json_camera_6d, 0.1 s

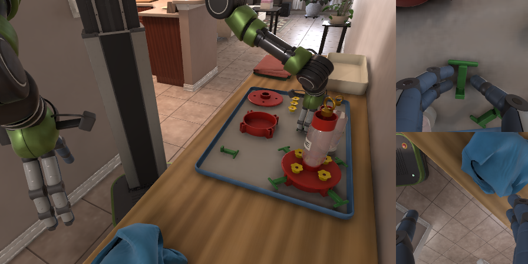R -231 89 409, 5 82 57, 33 53 -78, 126, tips 0 -75 146, 12 74 147, -12 74 147. L 388 -19 847, 5 82 57, 64 -47 61, 24, tips 0 21 145, 12 -20 146, -12 -20 146. Base. Camera 510, -5 -82 -57
{"right": {"position": [-0.231, 0.089, 0.409], "rotation": [0.943, -0.225, 0.246, 0.331, 0.531, -0.780], "gripper": 0.126, "thumb": [0.000, -0.075, 0.146], "index": [0.012, 0.074, 0.147], "middle": [-0.012, 0.074, 0.147]}, "left": {"position": [0.388, -0.019, 0.847], "rotation": [-0.771, -0.336, 0.542, 0.636, -0.467, 0.615], "gripper": 0.024, "thumb": [0.000, 0.021, 0.145], "index": [0.012, -0.020, 0.146], "middle": [-0.012, -0.020, 0.146]}, "base": [0.000, 0.000, 0.000]}

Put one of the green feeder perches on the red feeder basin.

{"right": {"position": [-0.230, 0.089, 0.409], "rotation": [0.943, -0.225, 0.247, 0.331, 0.531, -0.780], "gripper": 0.126, "thumb": [0.000, -0.075, 0.146], "index": [0.012, 0.074, 0.147], "middle": [-0.012, 0.074, 0.147]}, "left": {"position": [0.387, -0.018, 0.848], "rotation": [-0.771, -0.337, 0.541, 0.636, -0.466, 0.616], "gripper": 0.024, "thumb": [0.000, 0.019, 0.146], "index": [0.012, -0.018, 0.146], "middle": [-0.012, -0.018, 0.146]}, "base": [0.000, 0.000, 0.000]}
